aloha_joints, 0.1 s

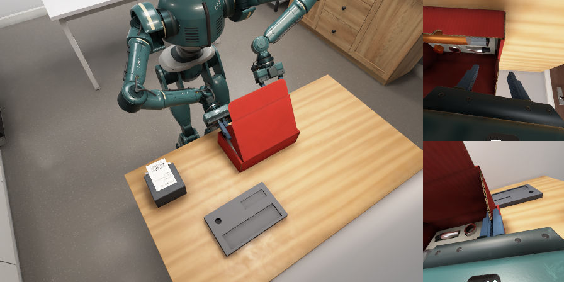R joints 81 35 -117 120 -14 -89 115, 524 -126 922, 98 -3 -18, -3 -100 -3, 2. L joints 116 36 -127 131 -140 68 101, 473 128 957, 74 -4 -67, 15 98 11, 64. Torso joints 363. Base. Camera 971 -467 1730, -48 28 -83, 51 86 -1
[2.022, 0.630, -2.209, 2.291, -2.437, 1.179, 1.756, 0.58, 1.408, 0.611, -2.045, 2.088, -0.239, -1.553, 2.011, 0.02, 0.363, 0.000, 0.000, 0.000]

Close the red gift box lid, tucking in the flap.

[2.199, 0.702, -2.187, 2.266, -2.149, 1.047, 1.335, 0.58, 1.407, 0.611, -2.047, 2.085, -0.237, -1.551, 2.009, 0.00, 0.363, 0.000, 0.000, 0.000]
